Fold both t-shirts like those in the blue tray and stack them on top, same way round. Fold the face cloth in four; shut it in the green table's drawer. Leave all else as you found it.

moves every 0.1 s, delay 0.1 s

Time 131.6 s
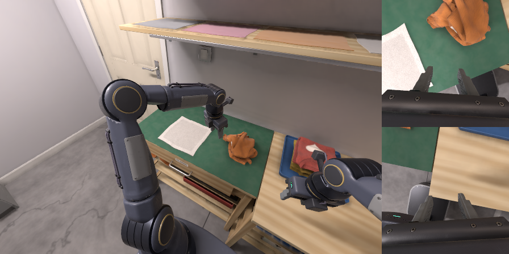C544 R581626293504598517597500475050e575538211 L529628370518598511551500414050e457550320 E534543

L506499495 B500507500
L505499495 B500506500
L504499496 B500505500
L503499497 B500505500
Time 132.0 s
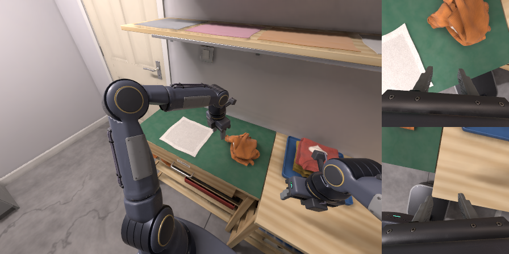C544 R581626293504598517597500475050e575538211 L532628369518598511551500414050e458550321 E534543

L503499497 B500504500
L502499497 B500503500
B500502500
L501499498
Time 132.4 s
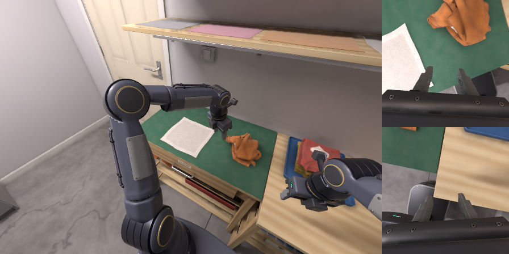C544 R581626293504598517597500475050e575538211 L533628368518598511551500414050e459550321 E534543

hold
hold
hold
E488503
E462508
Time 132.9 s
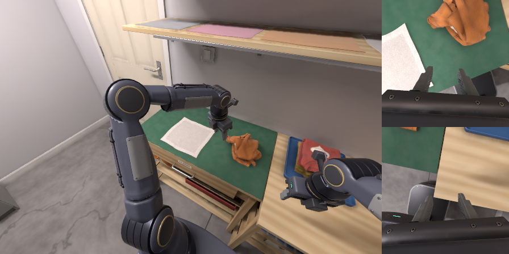C544 R581626293504598517597500475050e575538211 L533628367518598511551500414050e459550321 E534543

E430515
E409520
E410520
E433515
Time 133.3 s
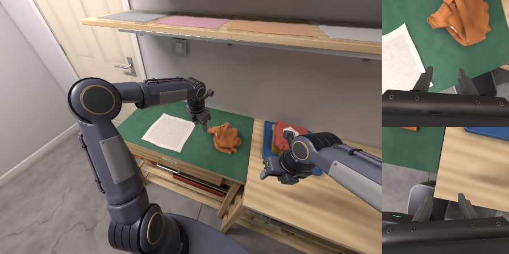C546 R565625310501598517600500496050e576537228 L502627372515598514568500427050e439549311 E522546

hold
hold
hold
hold
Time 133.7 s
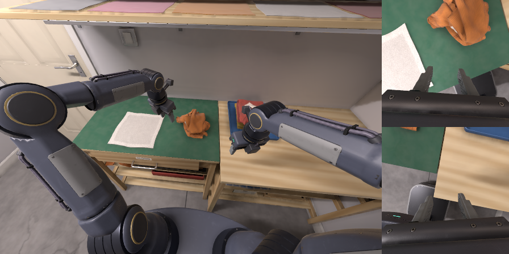C549 R544624323497598517598500519050e574536247 L469626370512598517583500444050e422548296 E509549

hold
hold
L502501505500502500503
L505504513500505500505
L510509523501509499500
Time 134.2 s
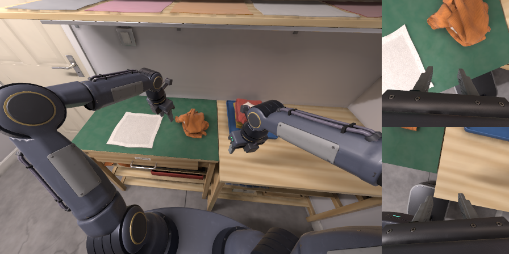C549 R544624324497598517598500519050e574536247 L469626372512598517582500443051e422548296 E509549

L513511530501512499504
L514512534501513499500
L514512534501513499503
L514512534502513499500
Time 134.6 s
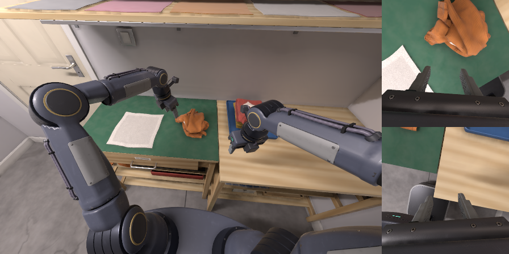C549 R544624324497598517598500519050e574536247 L474631384516598515572499430062e424556308 E509549

L514512535502513499503
L514512535502513499500
L514512534501513499504
L514512534501514499500
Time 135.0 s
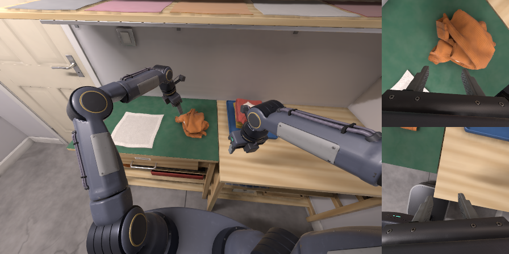C549 R544624324497598517598500519050e574536247 L480637398520597513557500418069e429567321 E509549

L514511533501513499500
L510509526502510499500
L507507517502506499500
L503503508501503500500
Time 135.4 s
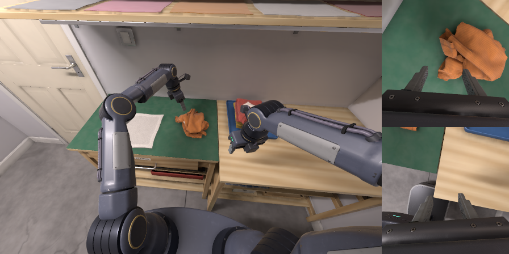C549 R544624323497598517598500519050e574536246 L485641411523597511542500409069e439580332 E509549

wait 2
L500499499
hold
L500499499500501500500
L499499499500503501496
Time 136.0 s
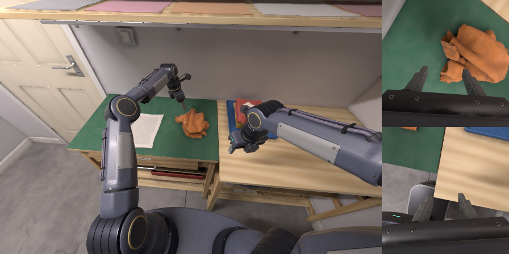C549 R544624323497598517598500519050e574536247 L485642412523597511541500409069e441583334 E509549

L499500499500505502500
L499501499500506502492
L499502498500508503500
L499503498500509503492
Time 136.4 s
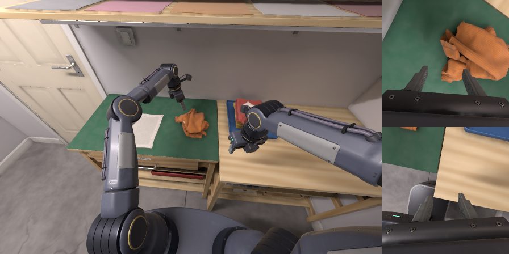C549 R544624323497598517598500519050e574536247 L485642412522597509535501406064e443584334 E509549

L499505498499510503500
L498506498499510504495
L499508498500510504500
L499508498500510504495
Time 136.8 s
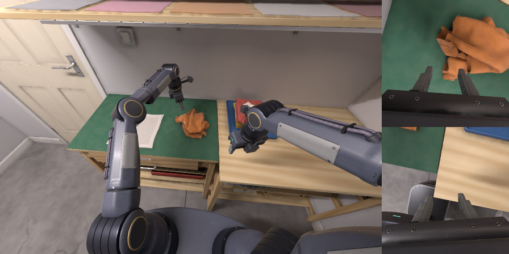C549 R544624323497598517598500519050e574536247 L484644412518598505522501402051e445587336 E509549

L499509498499510503500
L499510498499510504495
L499512498500510504500
L499512497500510504496
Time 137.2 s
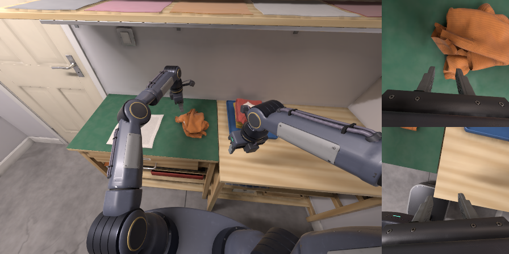C549 R544624323497598517598500519050e574536247 L484648412514599502508501400041e449590337 E509549

L498512497500509503500
L499514498499507503500
L499518498500504502500
L501521497500502500500
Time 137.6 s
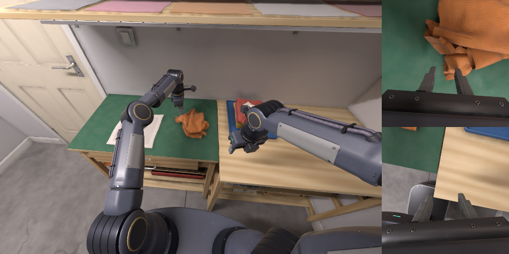C549 R544624323497598517598500519050e574536247 L484654411509600500495500400037e450592338 E509549

L500522497
L501522497500500500500
L501517498
L501512498e498509503
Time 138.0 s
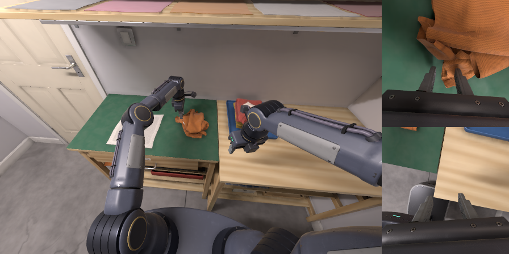C549 R544624323496598517598500519050e574536247 L484663410509600499493500400037e449595339 E509549

L500507499
hold
hold
hold
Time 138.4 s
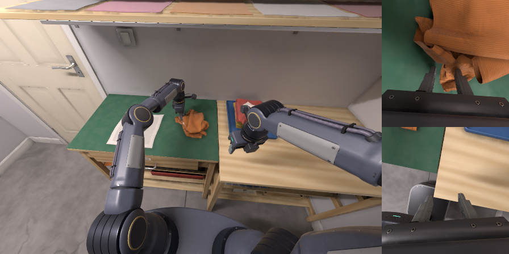C549 R544624324496598517598500519050e574536247 L484665411509600499493500400037e448597339 E509549

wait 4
L500504499
L500504499501500500495
L500504498
L500504497500500500490
L500504496
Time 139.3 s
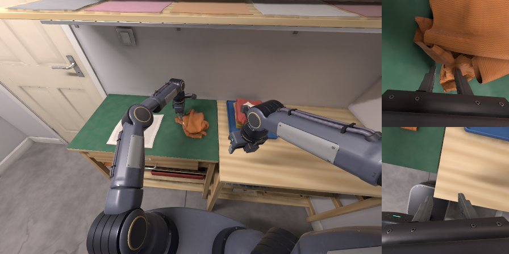C549 R544624324496598517598500519050e574536247 L484665410509600500493500400036e448597339 E509549

L500504495500500500486
L500504497
L500504497501500500495
L500503496
